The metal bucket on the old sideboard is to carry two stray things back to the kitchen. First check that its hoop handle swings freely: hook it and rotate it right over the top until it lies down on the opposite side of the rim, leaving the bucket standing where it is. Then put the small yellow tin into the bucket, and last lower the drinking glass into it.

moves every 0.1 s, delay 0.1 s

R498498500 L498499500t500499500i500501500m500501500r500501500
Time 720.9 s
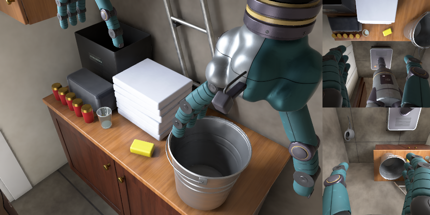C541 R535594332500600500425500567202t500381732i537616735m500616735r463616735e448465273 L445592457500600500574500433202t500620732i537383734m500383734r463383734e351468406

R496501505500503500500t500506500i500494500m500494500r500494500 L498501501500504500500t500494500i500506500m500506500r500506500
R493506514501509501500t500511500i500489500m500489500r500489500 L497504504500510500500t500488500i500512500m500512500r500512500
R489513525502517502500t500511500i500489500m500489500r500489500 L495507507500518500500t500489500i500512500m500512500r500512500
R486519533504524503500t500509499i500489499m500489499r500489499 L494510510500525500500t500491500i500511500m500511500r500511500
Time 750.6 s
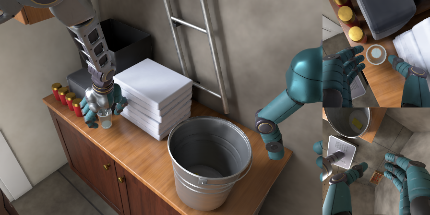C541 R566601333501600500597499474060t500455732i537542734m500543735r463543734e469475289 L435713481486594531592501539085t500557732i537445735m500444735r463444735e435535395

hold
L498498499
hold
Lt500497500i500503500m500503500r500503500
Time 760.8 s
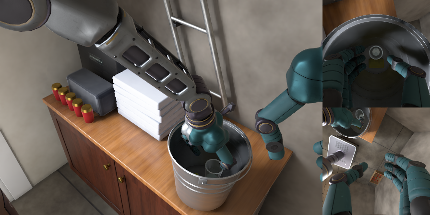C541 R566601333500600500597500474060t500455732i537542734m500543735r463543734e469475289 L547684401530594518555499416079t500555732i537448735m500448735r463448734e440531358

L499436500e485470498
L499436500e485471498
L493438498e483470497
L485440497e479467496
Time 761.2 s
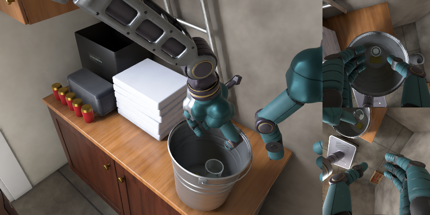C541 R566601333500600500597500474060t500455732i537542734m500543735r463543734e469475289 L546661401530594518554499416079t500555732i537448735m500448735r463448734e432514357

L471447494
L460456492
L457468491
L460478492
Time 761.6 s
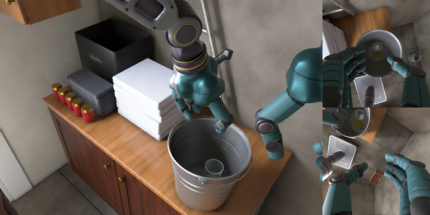C541 R566601333500600500597500474060t500455732i537542734m500543735r463543734e469475289 L534637398531593519554499416079t500555732i537448735m500448735r463448734e419495355

L470487494
L479492496
L489496498
hold
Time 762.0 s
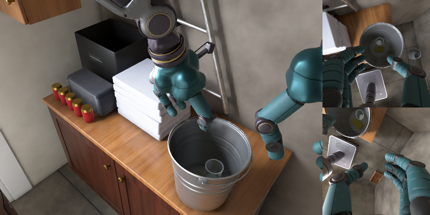C541 R566601333500600500597500474060t500455732i537542734m500543735r463543734e469475290 L522632396530593519554499416079t500555732i537448735m500448735r463448734e409485352

hold
hold
hold
hold
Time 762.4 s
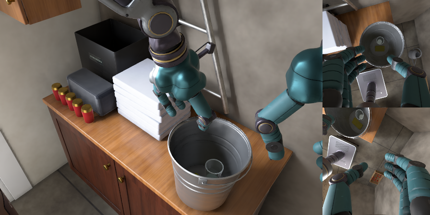C541 R566601333500600500597500474060t500455732i537542734m500543735r463543734e469475289 L522632396529594519554500416079t500555732i537448735m500448735r463448734e409485352

L498498500
hold
hold
hold
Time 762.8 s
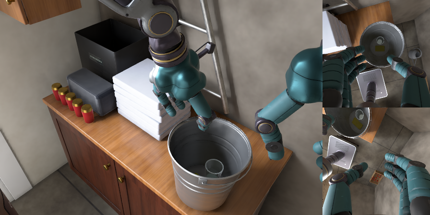C541 R566601333500600500597500474060t500455732i537542734m500543735r463543734e469475289 L522632396529594519554500416079t500555732i537448735m500448735r463448734e409485352

hold
hold
hold
hold
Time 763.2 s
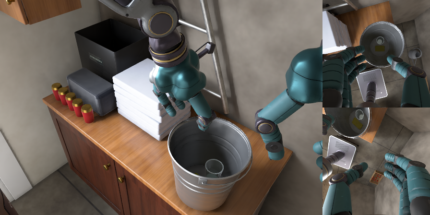C541 R566601333500600500597500474060t500455732i537542734m500543735r463543734e469475289 L522632396529594519554500416079t500555732i537448735m500448735r463448734e409485352

done
